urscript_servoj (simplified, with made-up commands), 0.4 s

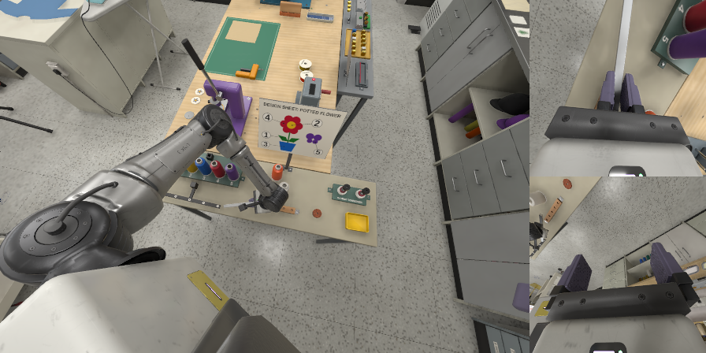R joints 132 71 -113 123 -69 98 -129, 384 -347 603, 0 0 -100, 0 -100 0, 94. L joints 65 24 -124 101 70 -84 47, 309 185 118, -24 47 -85, 70 69 18, 13. Torso joints 670. Base. Head 39 69. Camera 203 35 895, 28 23 -93, 63 -77 0
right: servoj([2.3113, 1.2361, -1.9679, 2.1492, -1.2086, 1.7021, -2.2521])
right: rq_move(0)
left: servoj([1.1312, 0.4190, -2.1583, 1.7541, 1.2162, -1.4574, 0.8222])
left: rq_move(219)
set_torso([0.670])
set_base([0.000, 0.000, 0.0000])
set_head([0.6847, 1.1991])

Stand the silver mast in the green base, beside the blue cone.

left: servoj([1.2057, 0.6803, -2.1737, 2.0524, 0.9859, -1.4244, 1.0934])
left: rq_move(255)
set_base([0.000, 0.000, -0.0001])
